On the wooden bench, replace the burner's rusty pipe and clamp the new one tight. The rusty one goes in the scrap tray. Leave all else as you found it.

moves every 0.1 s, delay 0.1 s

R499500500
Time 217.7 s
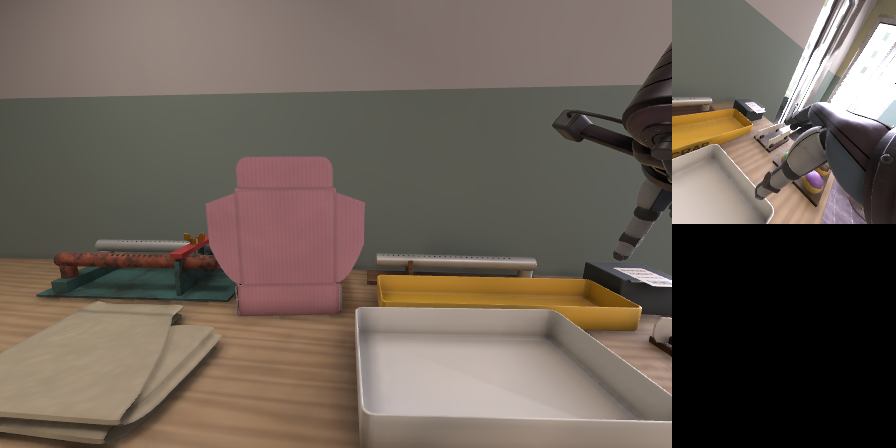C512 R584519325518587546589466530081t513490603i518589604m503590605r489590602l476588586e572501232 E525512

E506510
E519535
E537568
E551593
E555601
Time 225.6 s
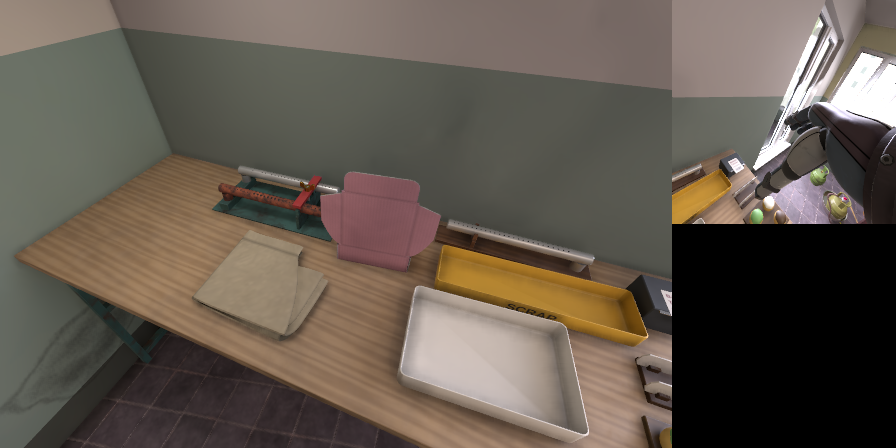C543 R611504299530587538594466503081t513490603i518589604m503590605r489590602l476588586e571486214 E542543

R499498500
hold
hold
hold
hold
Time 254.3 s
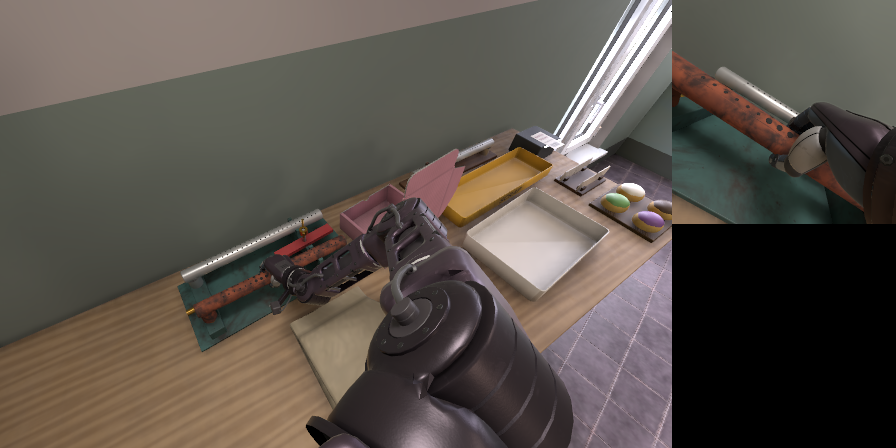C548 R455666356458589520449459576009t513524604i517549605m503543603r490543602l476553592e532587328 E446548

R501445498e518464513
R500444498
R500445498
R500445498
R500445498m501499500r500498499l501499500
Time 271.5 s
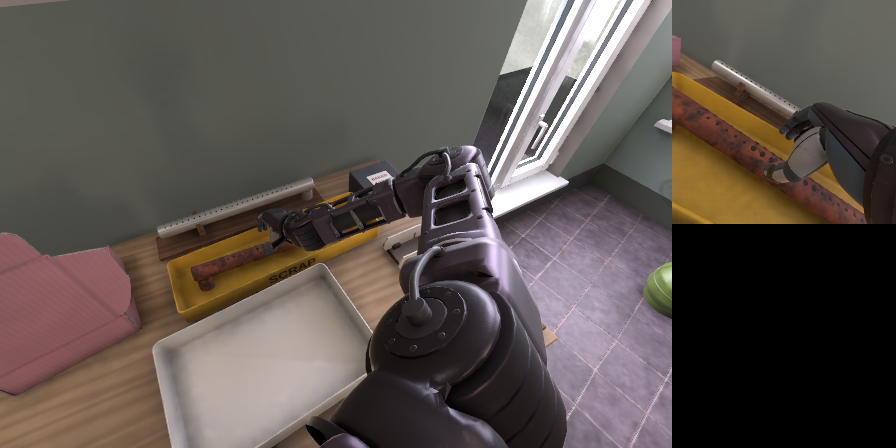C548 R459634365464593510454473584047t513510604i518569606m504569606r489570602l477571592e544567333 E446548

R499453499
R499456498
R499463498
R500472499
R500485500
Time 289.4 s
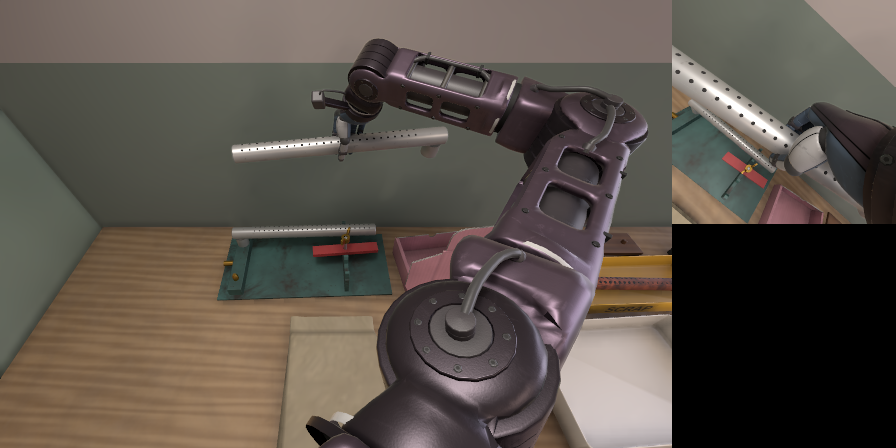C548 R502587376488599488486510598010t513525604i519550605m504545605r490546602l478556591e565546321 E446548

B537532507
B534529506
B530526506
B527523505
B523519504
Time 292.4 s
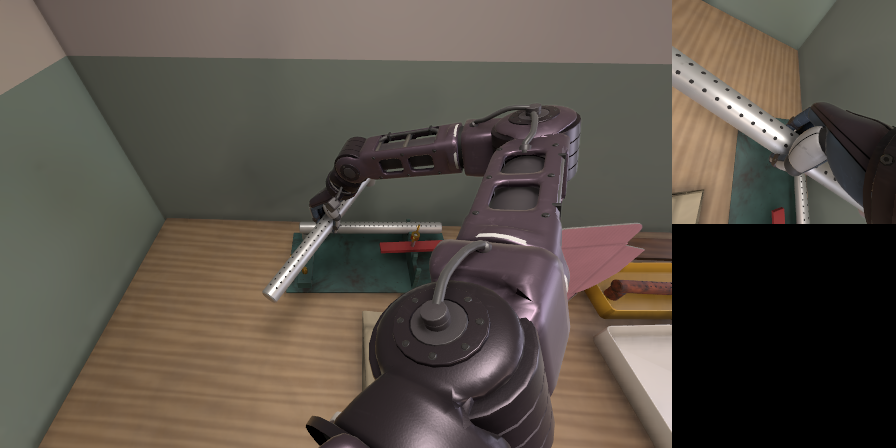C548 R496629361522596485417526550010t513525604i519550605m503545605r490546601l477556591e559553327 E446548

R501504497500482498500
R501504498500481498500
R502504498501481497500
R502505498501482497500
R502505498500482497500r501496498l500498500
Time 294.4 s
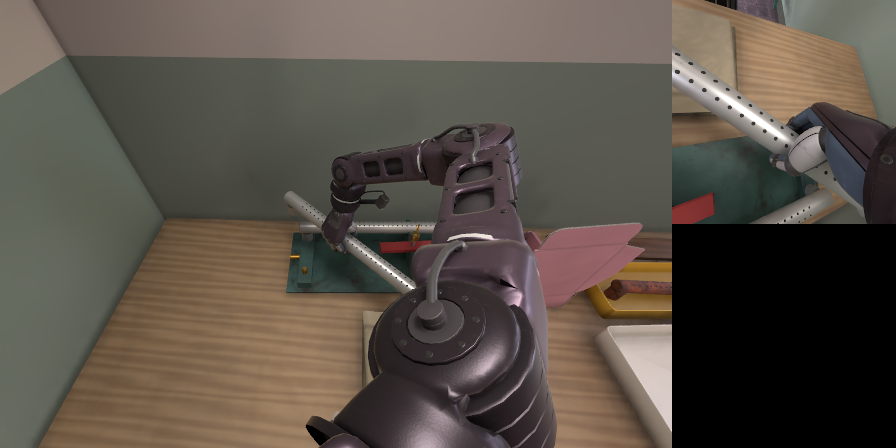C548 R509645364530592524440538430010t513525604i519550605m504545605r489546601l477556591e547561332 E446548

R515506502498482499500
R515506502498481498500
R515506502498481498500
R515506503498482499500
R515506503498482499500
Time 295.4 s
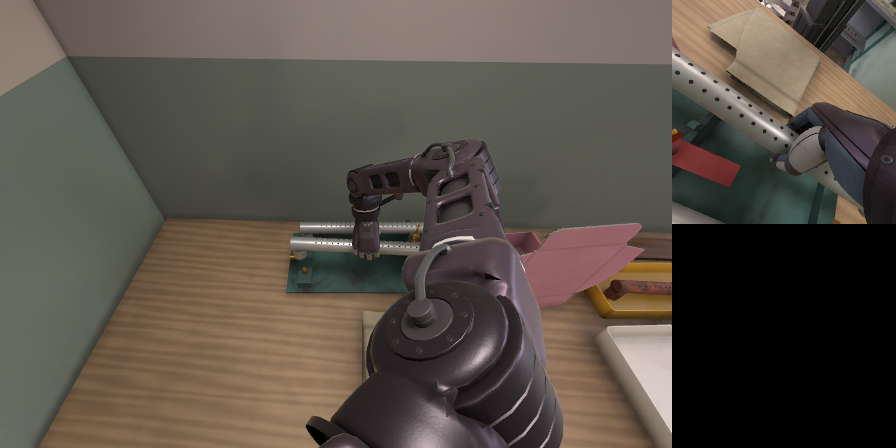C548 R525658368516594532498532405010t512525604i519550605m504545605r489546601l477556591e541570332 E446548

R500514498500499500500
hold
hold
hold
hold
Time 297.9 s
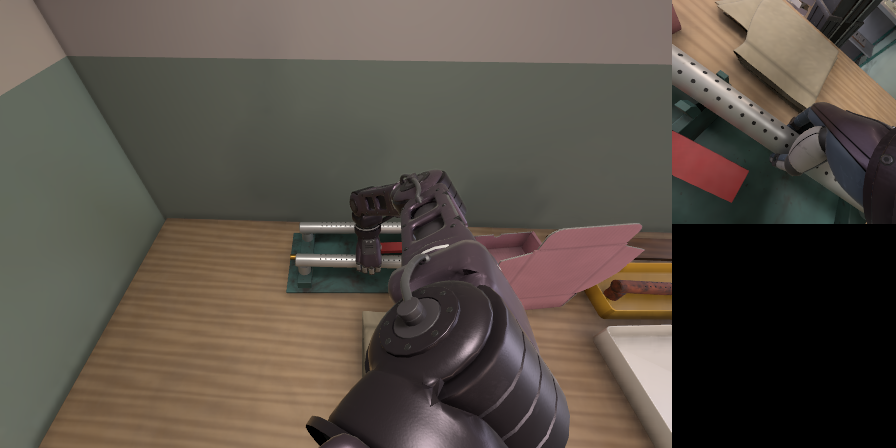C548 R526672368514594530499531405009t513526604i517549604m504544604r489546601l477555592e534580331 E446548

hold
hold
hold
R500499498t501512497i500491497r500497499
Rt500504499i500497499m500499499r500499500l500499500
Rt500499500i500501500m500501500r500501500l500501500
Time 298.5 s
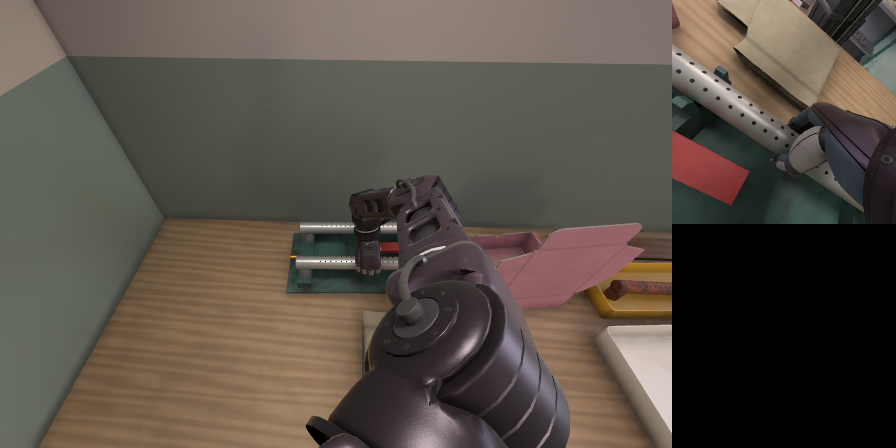C548 R526673368514594530499531405009t513525604i518550605m504544605r490546602l477556592e533582330 E446548

R500499499t500497500i500503500m500504500r500503500l500504500
Rt500496500i500505500m500506500r500505500l500505500
Rt500483500i500518499m500519500r500522500l499514500
Rt500486501i500518500m500521501r500518500l500512500
Rt500491501i500511500r500512500
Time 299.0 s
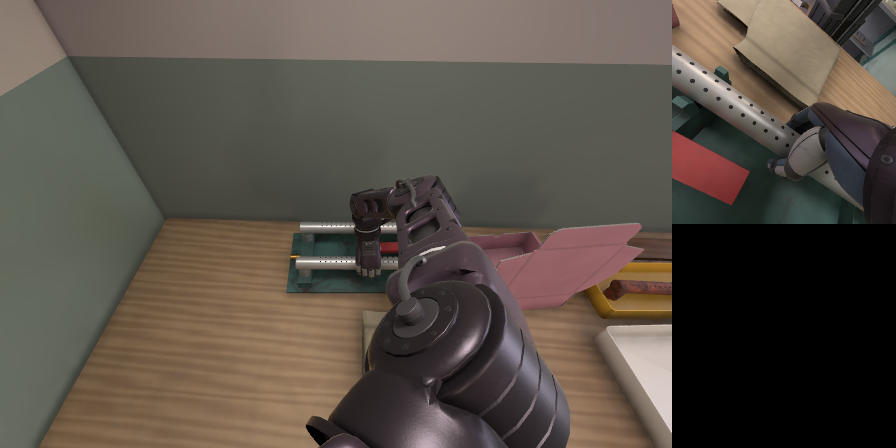C548 R526673369514594530499531405041t512511604i518567605m504562605r489564602l476569592e533582331 E446548

Rt500498500m500508500r500506500
Rl500501500
hold
hold
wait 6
R499497498
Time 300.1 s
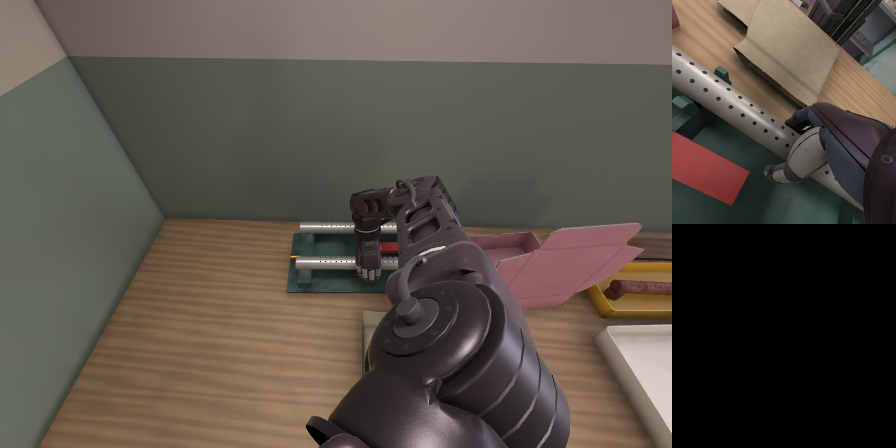C548 R526673369514594530499531405048t512509604i518570605m504570605r489570602l477571592e533582331 E446548

R498491496
R498484495
R498474493
R497465491e522469505
R497459492
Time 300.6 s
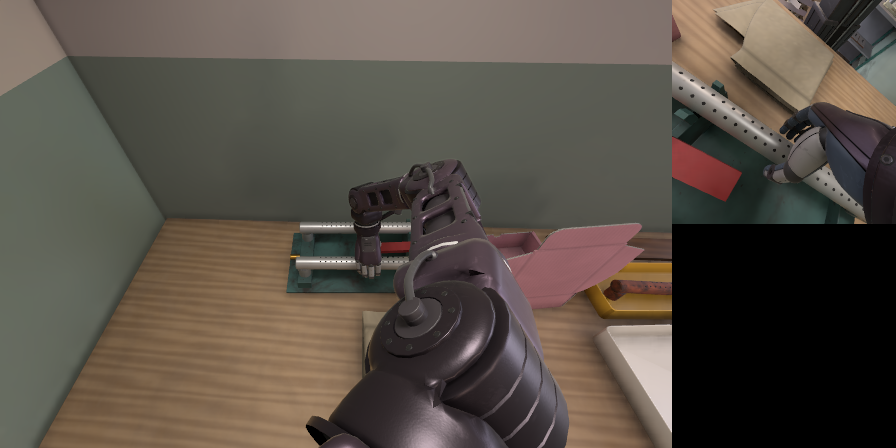C548 R525663366514594531499531405048t512509604i518570605m504570605r489570602l477571592e541571332 E446548

R497459494
R498465496
R499474497
R499486498
hold
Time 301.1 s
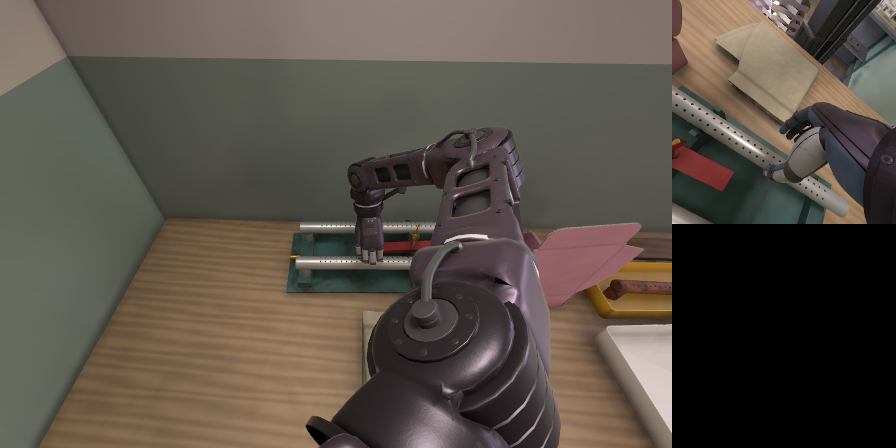C548 R524647365514594531499531405048t512509604i518570605m504570605r489570602l477571592e549562332 E446548

hold
hold
hold
R500499498
hold
hold
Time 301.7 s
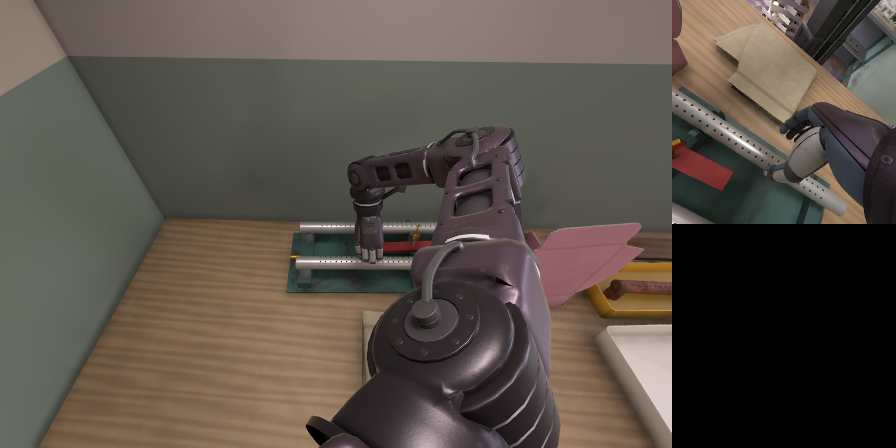C548 R524647364514594530499531405048t512509604i518570605m504570605r489570602l477571592e549561332 E446548

hold
hold
hold
hold
R499500499
hold
R499500499
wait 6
R500500500501501499500
R501500501503503497500
R503500502504505496500
R504500504505507495500
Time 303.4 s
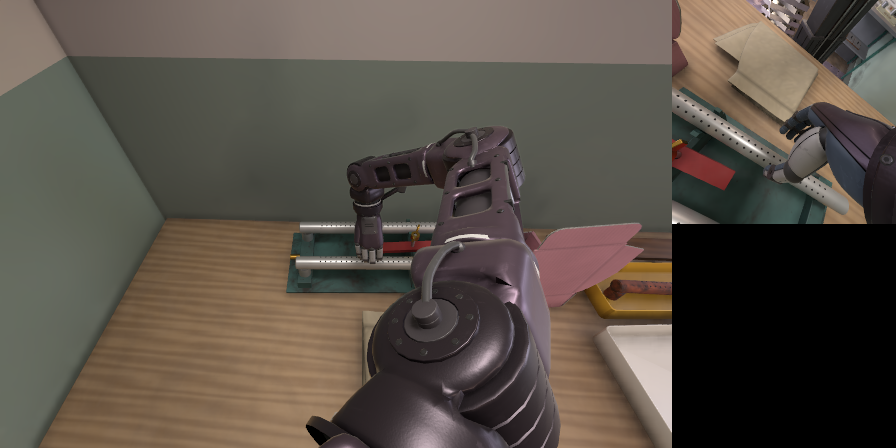C548 R525647365517593532497533406048t512509604i518570605m504570605r489570602l477571592e549562332 E446548

R505500506507509494500
R506500507510512493500
R507499508512514492500
R507499509513515492500
R506499510515517492500
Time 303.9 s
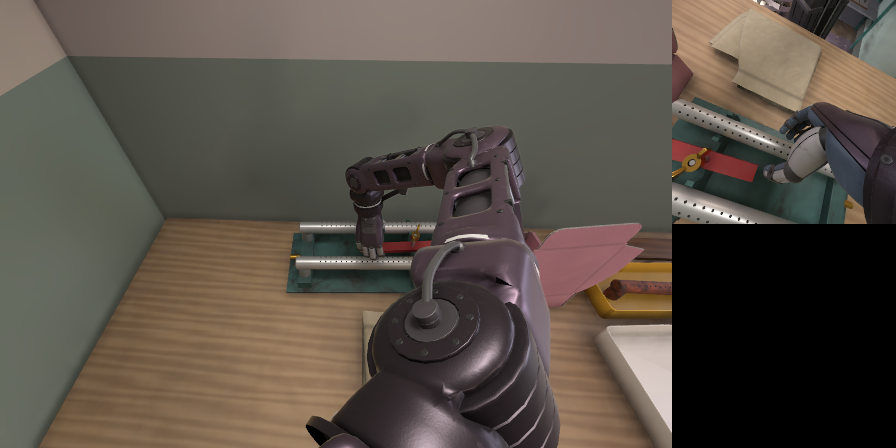C548 R529647370536584541483549415048t512509604i518569605m504570605r489570602l477571592e549562332 E446548

R506498511517519493500
R505498512519520494500
R505497513520521496500e499498501
R503497513521522498500e497497502
R500497514523523500500e499497500
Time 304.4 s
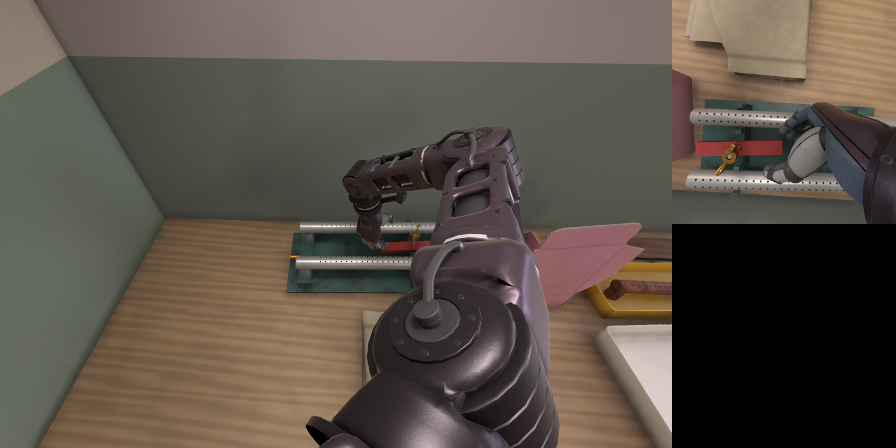C548 R532646376559565548466574442048t512509604i518569605m504570605r489570602l477571592e549561332 E446548

R498497514524523503500e500499500
R495496514524522506500e500499500
R493496514525522509500e500498500
R490497514525522512500e498498501
R488497514524521515500e498499501
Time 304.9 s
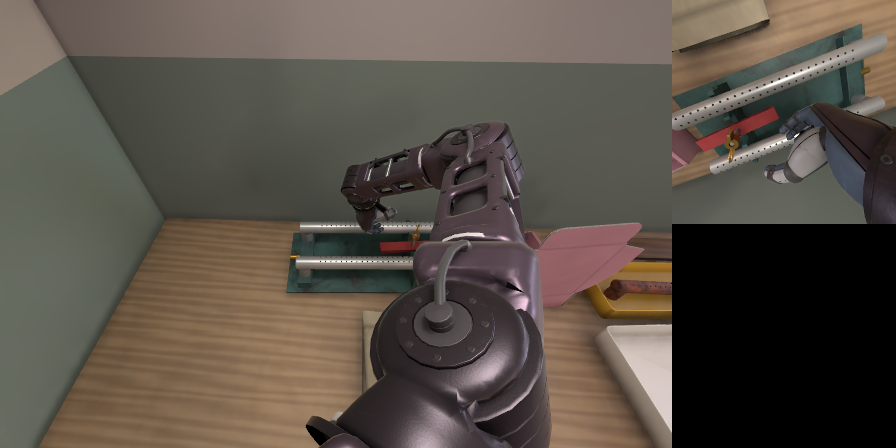C548 R531644385575550544444583502048t512509604i518569605m504570605r489570602l477571592e548560332 E446548

R484496513522519518500e500499500
R482497512520518521500e500499500
R480496511519517523500e499499501
R478496509517515524500e500499500
R476496507514513526500e499499501
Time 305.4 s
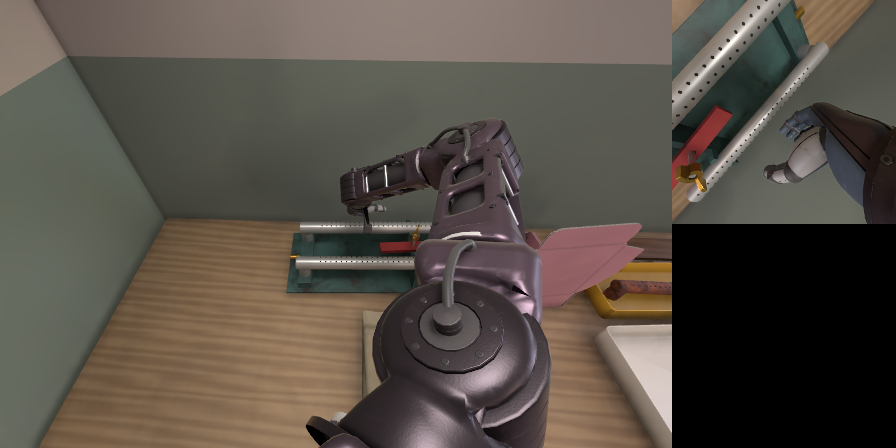C548 R522643392570560539429549551048t512509604i518569605m504570605r489570602l477571592e547560333 E446548

R475496505512512527500e500499500
R474496503509510527500e500499500
R474496501506509526500e500499500
R475495499504508526500e499499501
R475495497502507525500e500499500
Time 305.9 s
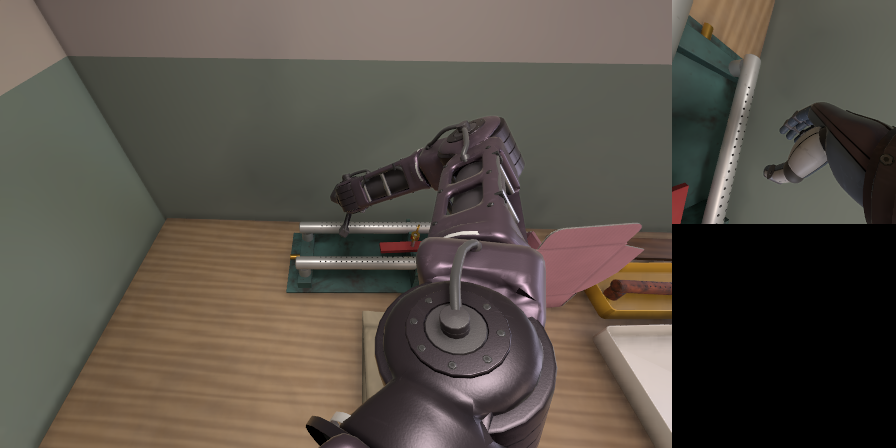C548 R508641395543581540429503570048t512509604i518569605m504570605r489570602l477571592e547559333 E446548

R477496496501506523500e498499501
R479496495499505521500e498499501
R479496494498503520500
R482496493497503518500
R485497493496503516500e500499500
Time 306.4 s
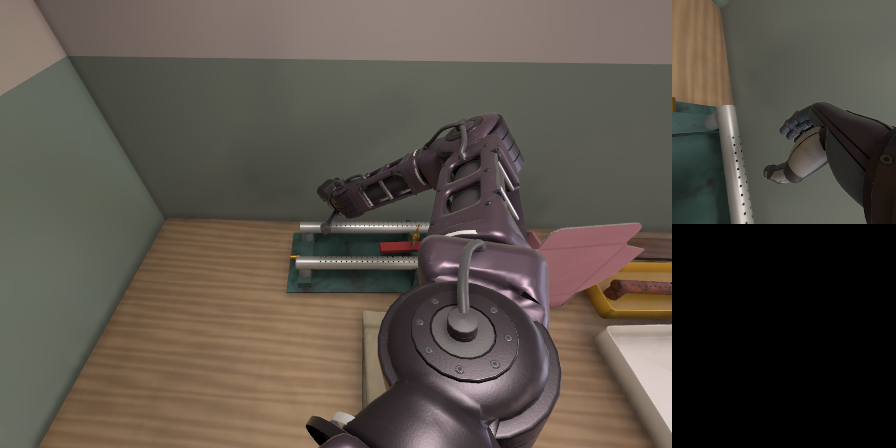C548 R496640393514592537438479576048t512509604i518569605m504570605r489570602l477571592e547559333 E446548

R487497493496502514500e500498500
R488497493497502511500e500499500
R491498494497501509500e499500501
R493498496498501507500
R495498497498501504500
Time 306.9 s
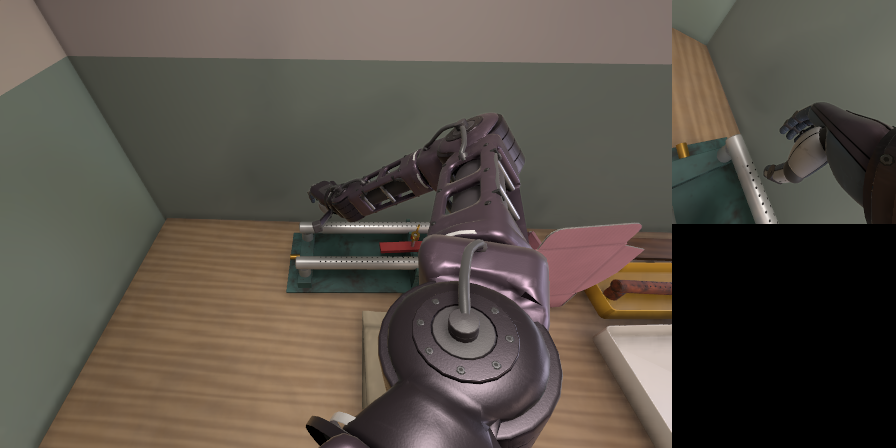C548 R489639390492595530448470580048t512509604i518569605m504570605r489570602l477571592e547558333 E446548

R497499497499500502500
hold
hold
hold
B501500496
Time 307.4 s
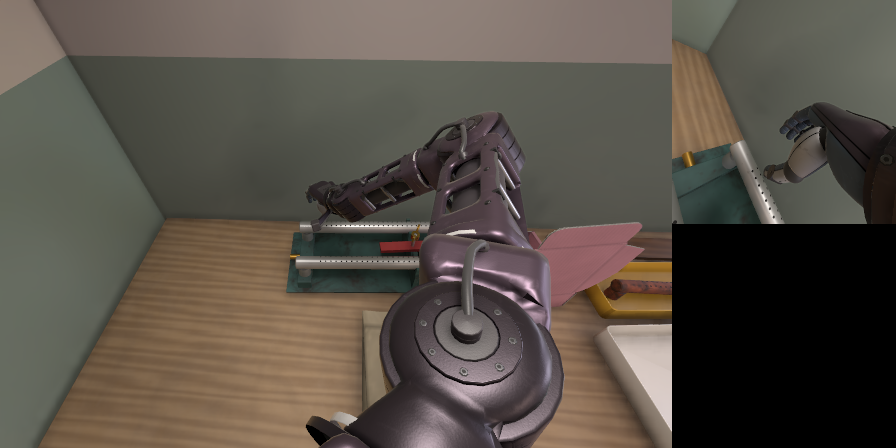C548 R488638389489595529449469580048t512509604i518569605m504570605r489570602l477571592e547558333 E446548

B503501485
B505503470
B507504457
B510504445
B512505436
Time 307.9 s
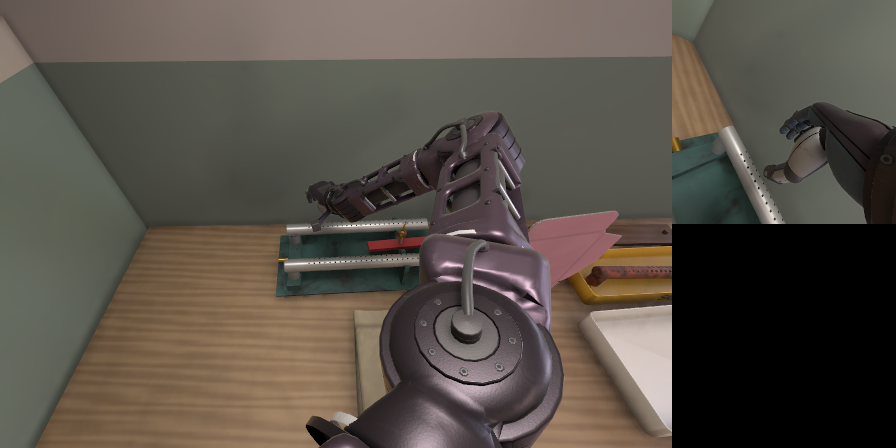C548 R488639389489595529449469580048t512509604i518569605m504570605r489570602l477571592e547558333 E446548

B513506430
B513506428
B513505428
B512505432
B511504439
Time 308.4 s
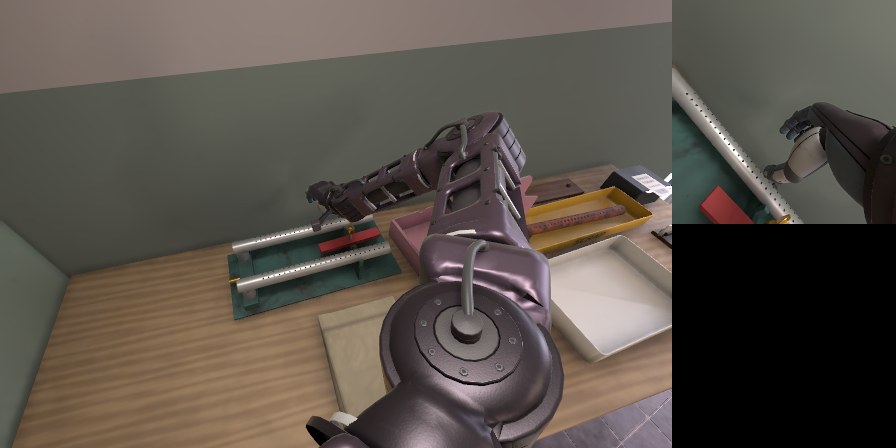C548 R488638389489595529449469580048t512509604i518569605m504570605r489570602l477571592e550558332 E446548

B509504450
B507503462
B504502476
B502501490
hold
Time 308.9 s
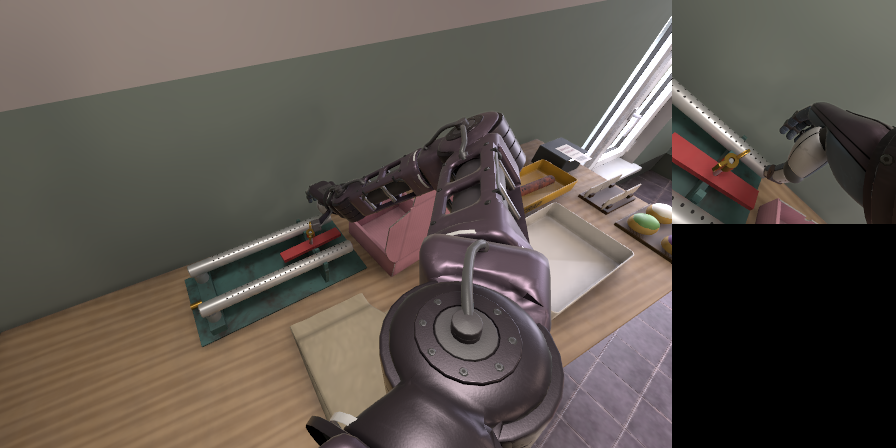C548 R488639389489595529449469580048t512509604i518569605m504570605r489570602l477571592e547558333 E446548

hold
hold
hold
R499506499497500499500t500504500i500496500m500496500r500496500l500496500
R499513500493500498500t501513499i500494500m500497500
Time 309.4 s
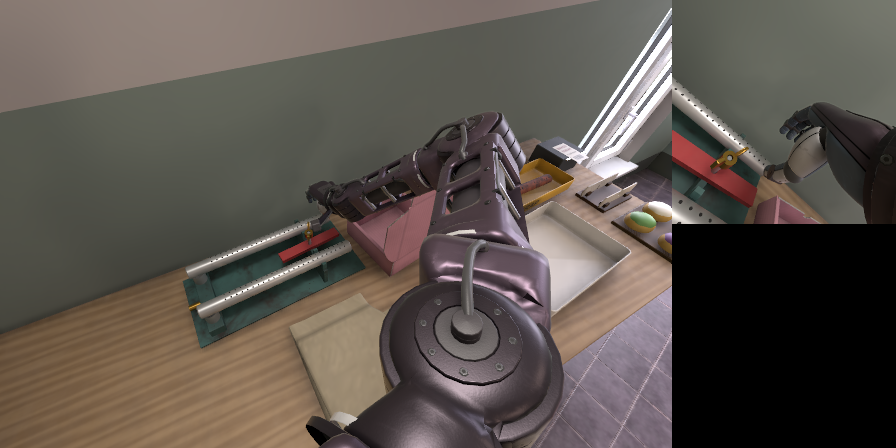C548 R488639389489595529449469580048t512509604i518569605m504570605r489570602l477571592e547558333 E446548

R499520501490500497500t500503500i500497500m500497500
R498523501489500496500t501515498i500492499m500495499
R498520500490500496500t500496500i500501500m500499500
R499515500493500497500i500502500
R499508499496500499500
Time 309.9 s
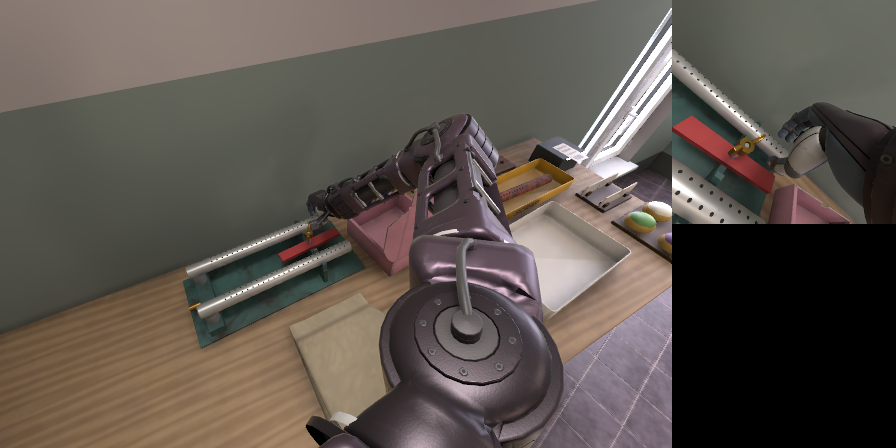C548 R487649389494599513448486584029t513521604i518562605m504564605r489566602l477567592e539560335 E446548

Ri500501500
R501499499
hold
R500499499
hold
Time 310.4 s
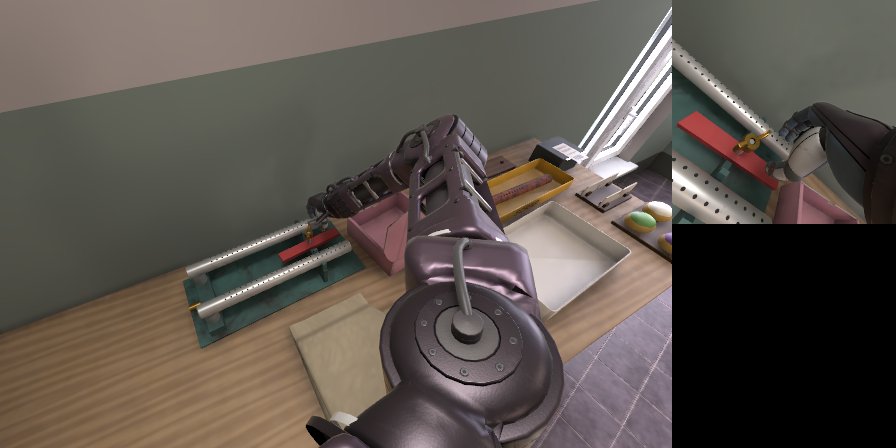C548 R487651389495599509448489584039t513513604i518565605m504565605r489566602l477567592e537561336 E446548

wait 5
R499509500496499498500
R498519502492499497500e477509503
R496529503493499497500
R498535501495500498500
R499531499
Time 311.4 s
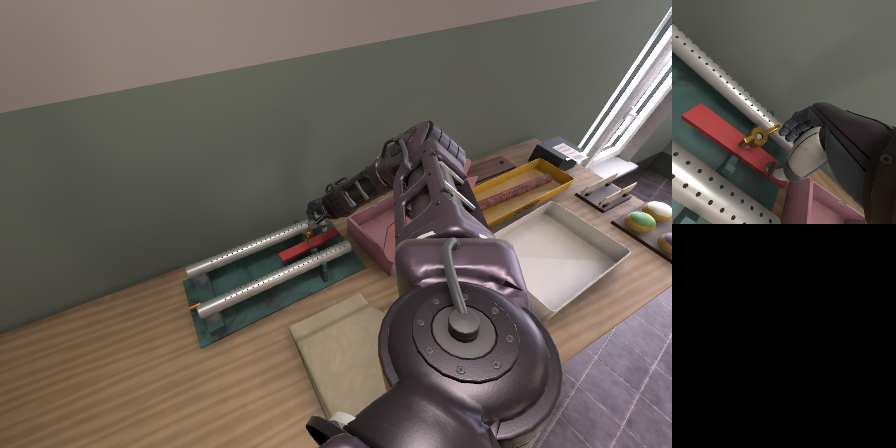C548 R487659390498600501446498584039t513513604i518565605m504565605r489566602l477567592e529565337 E446548

R500521498
R501514498
R501510499
R500506500
hold
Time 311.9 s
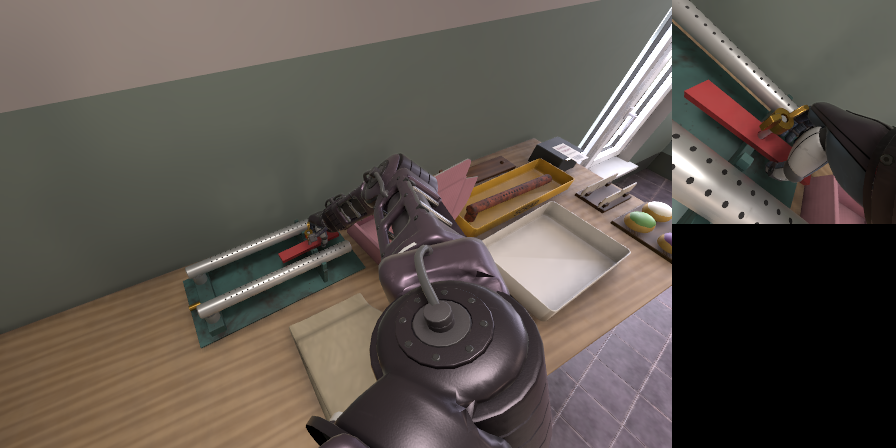C548 R487670390499600499447500585038t513513604i518565605m504563605r489566602l477567592e523576335 E446548

hold
Rm499504501
Rt500505501i500495500m499497501r500495500l500495500
Rm500496500
R499501499i500495500m500495500r500495500l500495500
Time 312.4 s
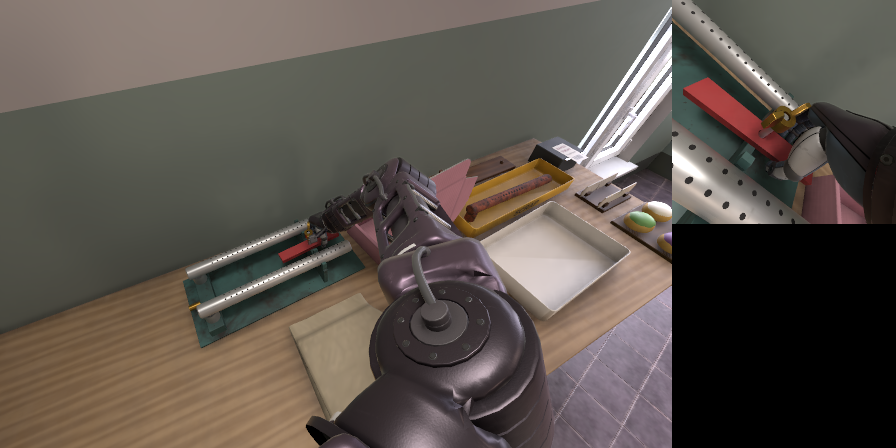C548 R487671391499600499447500585034t513515605i518563605m503562606r489564602l477565592e523577334 E446548

Rt500502500i500495500m500494500r500495500l500495500
Rt500500499i500495500m500495500r500495500l500495500
Ri500495500m500500499r500495500l500495500
Ri500495500m500501499r500495500l500495500
Rt500509499i500497499m500497499r500494500l500494500
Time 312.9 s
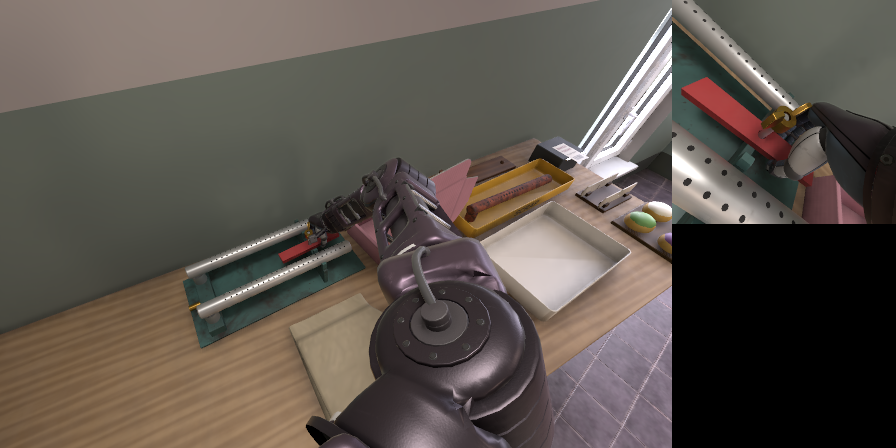C548 R487671390498600499447500585029t513515604i518556606m503557605r489556602l476556592e523577334 E446548

Rt502527492i500489496m500491498r500496499
Rt505542481i499481492m501487496r501494498
Rt506545476i499478490m501488495r501492497
Rt505545476i499476489m501486494l500499500
hold
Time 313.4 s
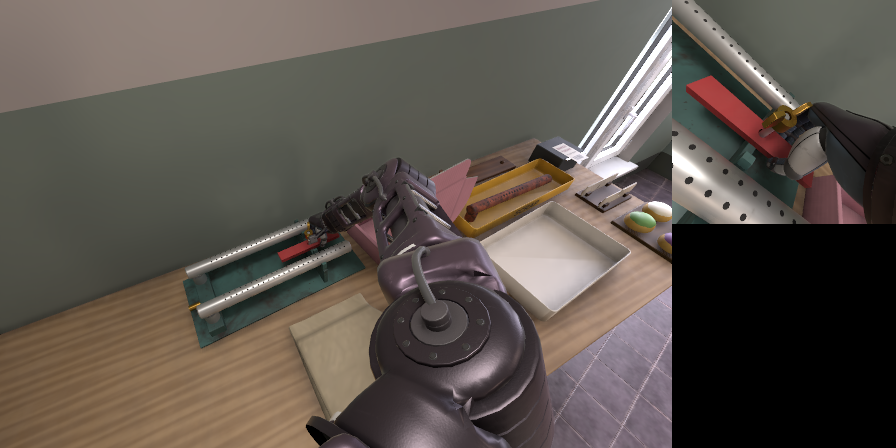C548 R487671390499600499446500584023t514519604i517555605m504555605r489554602l476552592e523577334 E446548

R499499499500500501500
R500497500496500506500
R501495500493500510500
R500491500494500510500
R500486499496500507500
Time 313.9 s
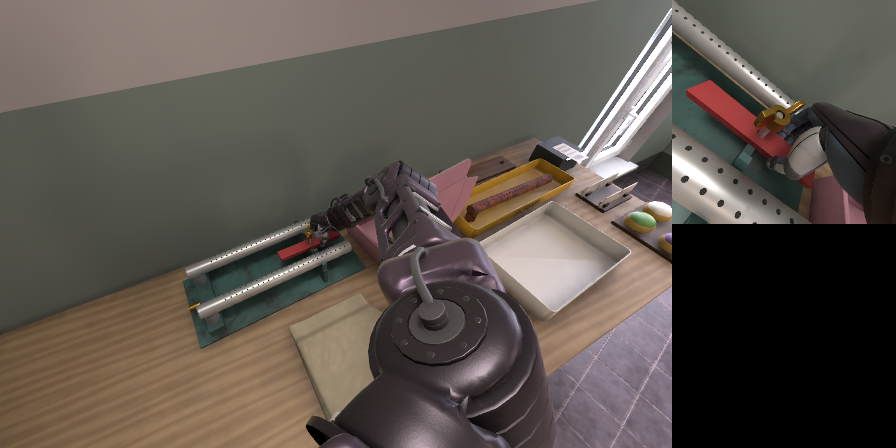C548 R487670390488599492446501584023t514518604i518554605m504554605r489554602l477551592e524578333 E446548

R499484499
R499484499499499501500
R498484499
R498485499500499501500r501493498l501497499
R499490498
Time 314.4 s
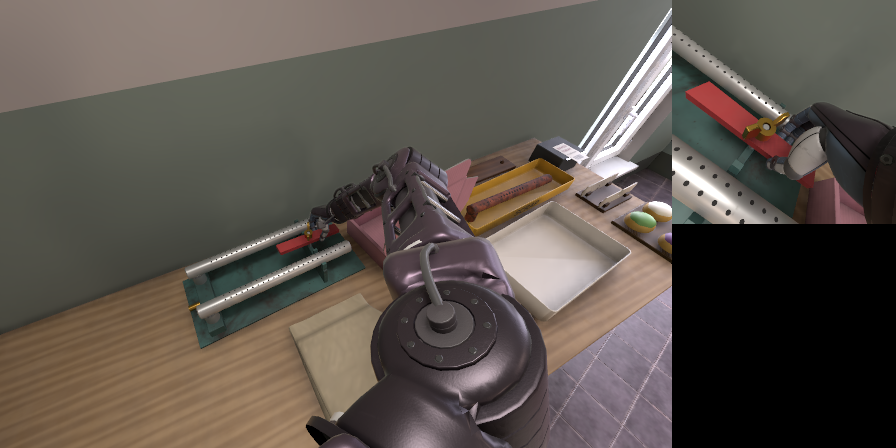C548 R487663390485598489445501583023t514518604i518554605m504554605r490554602l477551592e527572335 E446548

R499494498
Rl500499500
hold
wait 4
R499495497501505499500
R500495496502509497500
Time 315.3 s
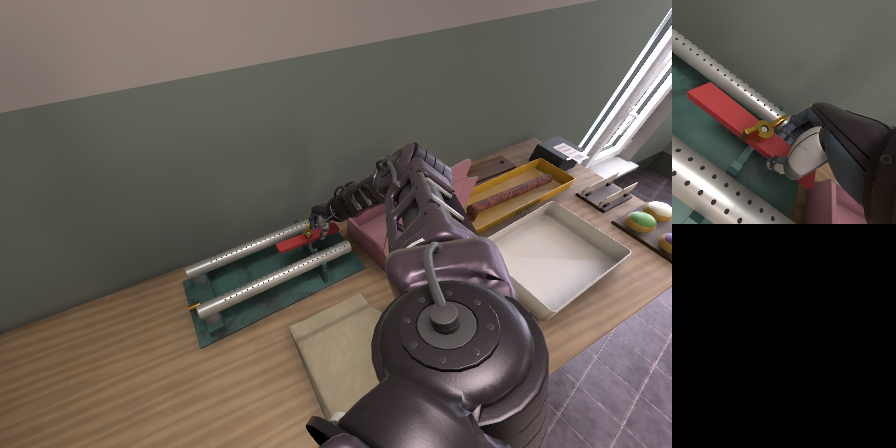C548 R487663390486599491446500584023t514518604i518554605m504554605r490553602l477550591e528570335 E446548

R500495495502513497500
R501496494501516498500
R501496494500518500500
R501496494500519501500
R501497494500519501500
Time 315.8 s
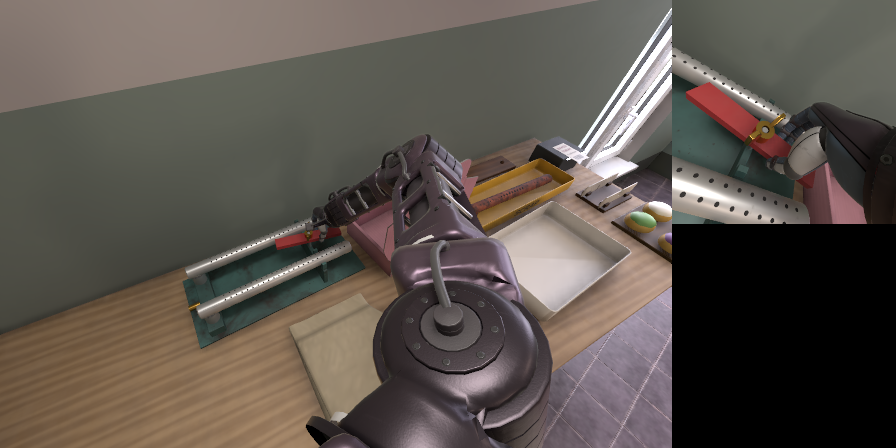C548 R488662388488599496472500596023t514518604i518554605m504554605r490553602l477550591e531568335 E446548

R500497494500519500500
R500496494500519500500
R499496493500519500500t503545476i499477490
R499497493500519499500
R499497494500519498500
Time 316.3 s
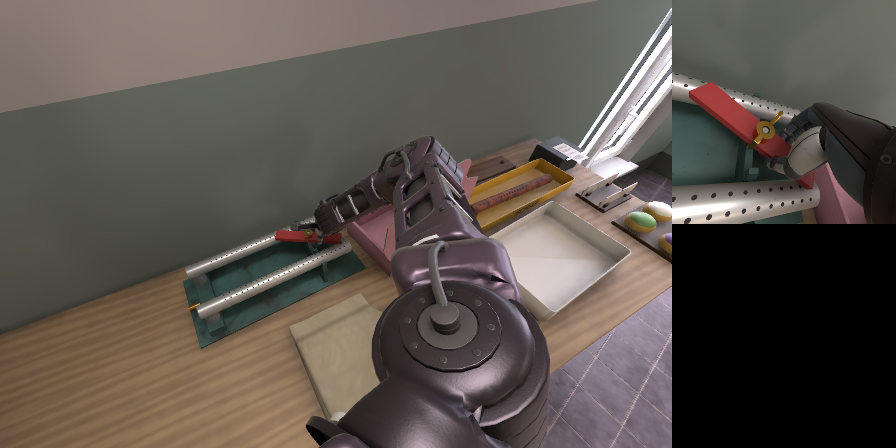C548 R488662385489599500506501600023t514518604i513554605m503554605r490553602l476550591e530569335 E446548

R499497495500519498500
R499497495500519498500t503545476i504476490e486501502
R499497495500518497500
R499497495500518497500
R498497494499519497500
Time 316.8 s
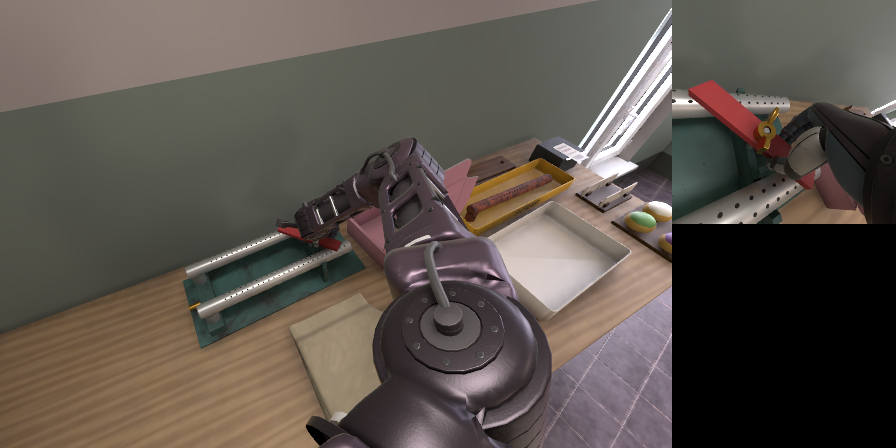C548 R488662383493600502535500594023t513518604i516554605m504554605r490553602l477550591e525570336 E446548

R497497494499519497500
R497497494499518497500
R497497494499518498500
R497497495499518499500
R497497495499519499500
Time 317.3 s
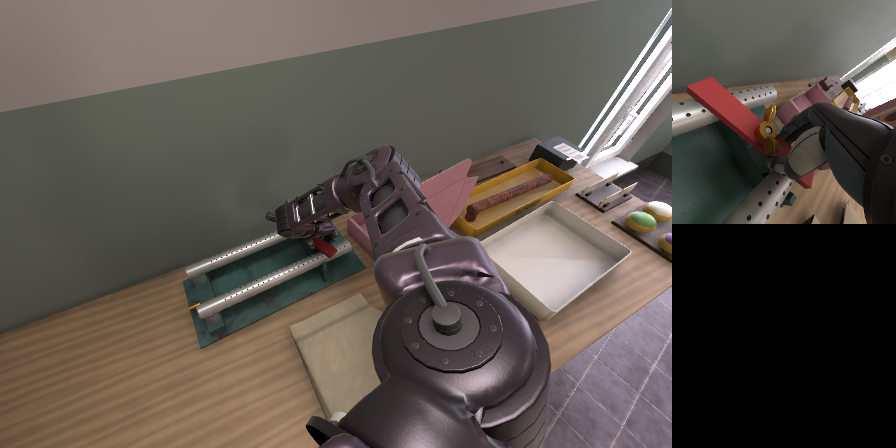C548 R487662381498600501564500577023t513518604i517554605m504554605r490554603l477550591e517572335 E446548

R497497494500519499500
R497497495500517499500t503545476i500477490m500486494r500492497l499499500
R498497496500514499500e484503498
R498497496500511499500
R499497497501506500500
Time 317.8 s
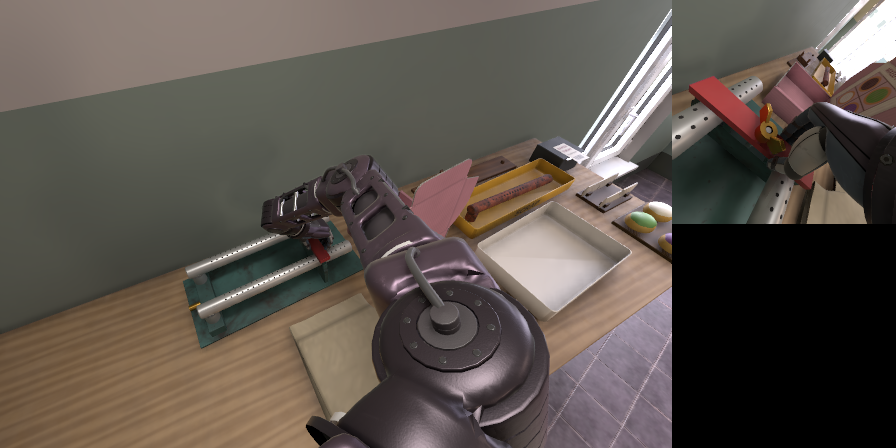C548 R485662379500600501585500553023t512519604i514555605m503554605r489554603l476550592e508576333 E446548

Ri502476489m501486493l501500500
R501497498500501500500
hold
Ri499477490
R500497499500499500500
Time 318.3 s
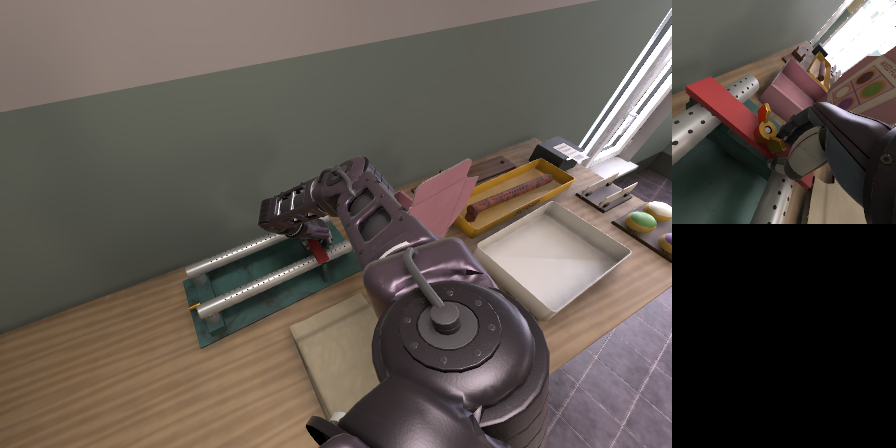C548 R485662379499600501586500550023t512518604i517554605m502554605r489554603l477550592e507576333 E446548

R502497500500495500500
R504498500500492500500i504475489
R504498500500494500500
hold
Ri501476489
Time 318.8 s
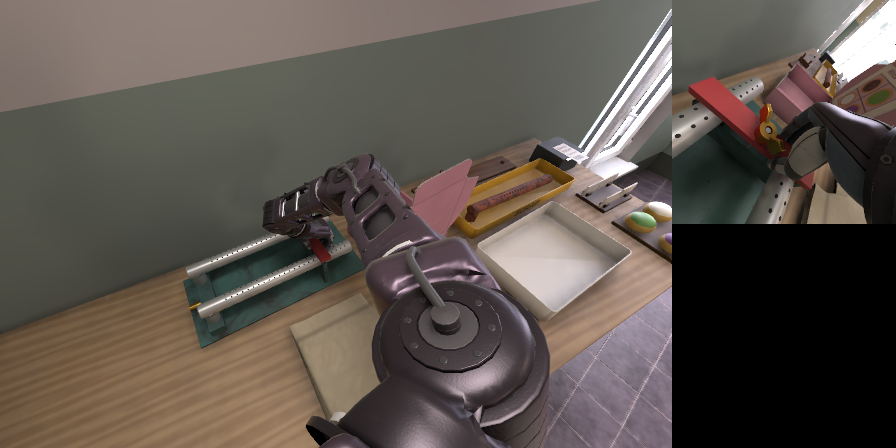C548 R486662379499600501582500558023t512518604i516554605m502554605r489553602l477550592e510575334 E446548

hold
R500499498i500478490l500499500
Ri497479491
hold
Ri503476489
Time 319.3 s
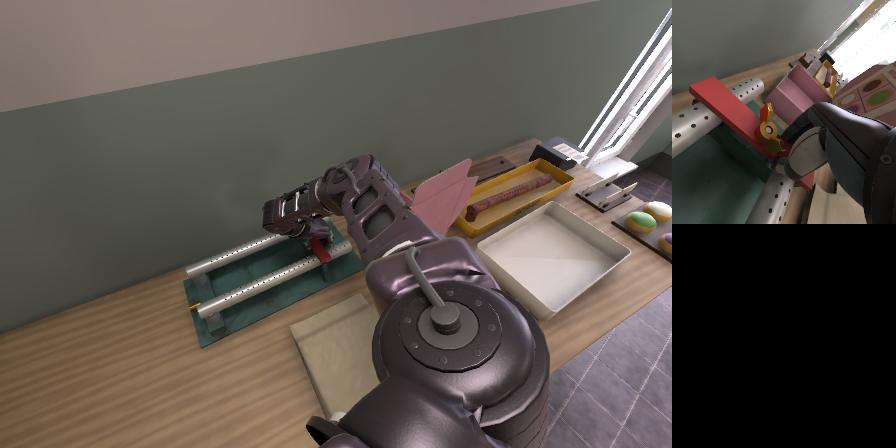C548 R486662379499600501582500558023t512518604i513554605m502554605r489553602l477549592e510575334 E446548

hold
hold
Ri498479491
hold
Rt501532488i497487495m501491496r500495498l500499500
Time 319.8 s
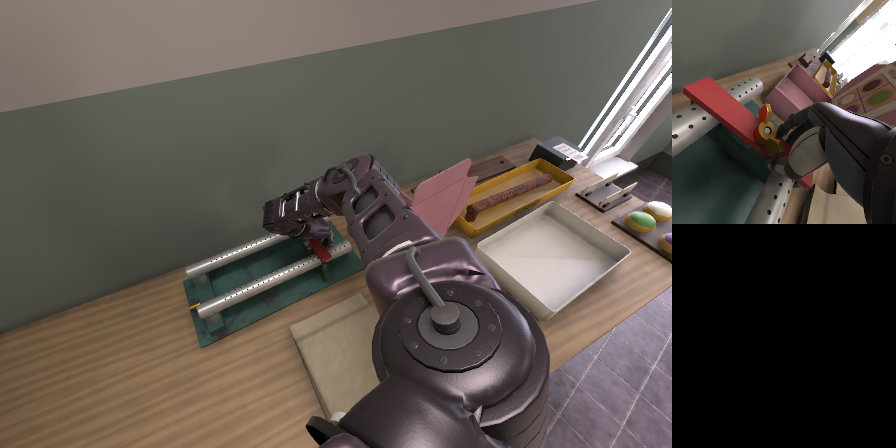C548 R486662379499600501582500557023t512518604i522553605m502554605r489554602l477550592e509575334 E446548

R500498499t500508498i497497499m500498499r500499500l500499500
R501497499t500499500i498502500m500502500r500501500l500501500
Rt500497500i500503500m500503500r500503500l500503500
Rt500495500i500506500m500506500r500506500l500509500
Rt501493499i498511500m500511500r500511499l498516500
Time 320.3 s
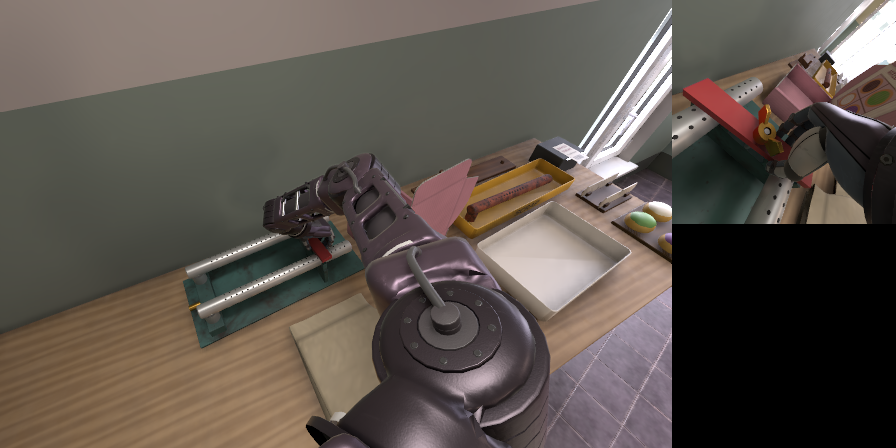C548 R486662379499600501582500557030t512514604i521557605m502557605r489556603l477552592e510575334 E446548

Rt501496500i498508500m501508500l499513500
R500499499t501500500i498504500l500508499
Rt500503500
Ri499500500
R500497498501500500500l500501500
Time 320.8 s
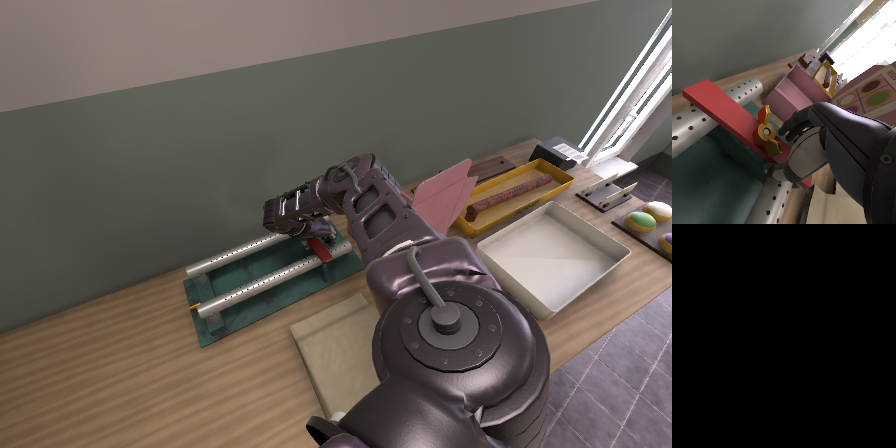C548 R486662380499600501582500557041t513512604i518565605m503566605r489566602l477567591e510575334 E446548

R500492498502500501500
R500487498503500501500
R498487497504500501500
R495490495503500502500
R492494493502500501500
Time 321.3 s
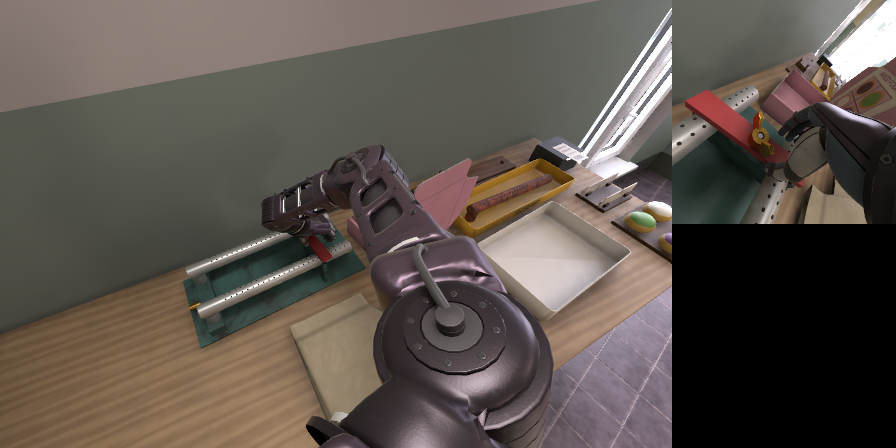C548 R485657379497600506582499557040t513513604i518565605m503566605r489566602l477568591e513571336 E446548

R488498491502501501500
R487499491502501501500
R487500492
R487500494501500500500e489500498
R487500496e485499498
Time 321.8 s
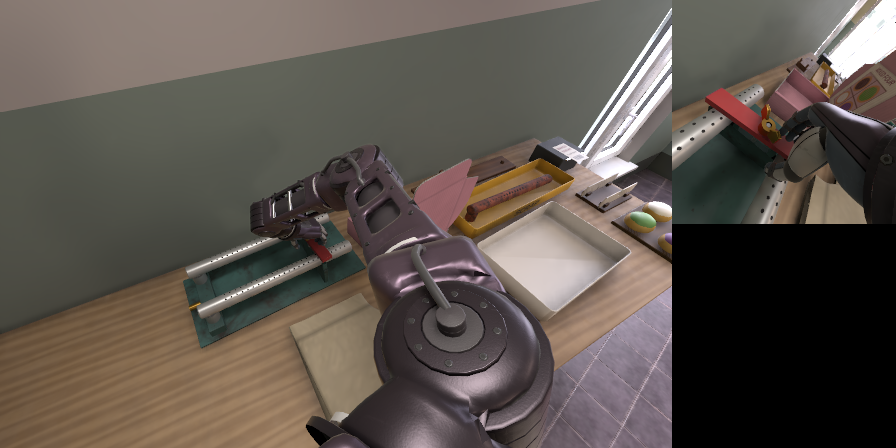C548 R478657375496600509582498557040t513513604i518565605m503566605r489566602l477568591e509572335 E446548

R488499499e486498498
R489499500e488499498
R490499502
R491499504i500498500
R493499505
